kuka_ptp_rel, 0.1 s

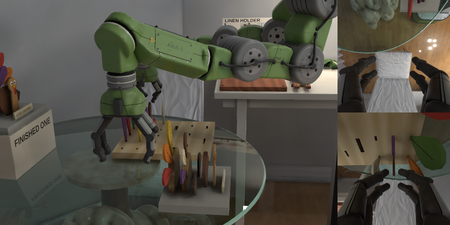R joints 3 19 51 25 17 -116 34, 615 -313 136, 0 -36 -93, 100 0 0, 19, tips 18 -17 147, 18 18 147, -18 17 146, -18 -17 146. L joints 36 18 70 24 59 -147 23, 502 502 259, 0 0 -100, -100 0 0, 79, tips 18 48 147, 18 -47 147, -18 -47 147, -18 47 147. Torso joints 721. Base. Camera 267 1365 651, 15 -93 -32, -99 -15 -3

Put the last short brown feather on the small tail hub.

R: PTP_REL {A1 0.11, A2 0.13, A3 -0.07, A4 -0.43, A5 -0.29, A6 0.56, A7 -0.26}
R: GRIP(18.8)
L: PTP_REL {A1 -0.01, A2 0.25, A3 0.43, A4 -0.48, A5 0.32, A6 -0.41, A7 0.33}
L: GRIP(79.8)
SET_torso({t1 -3.3})
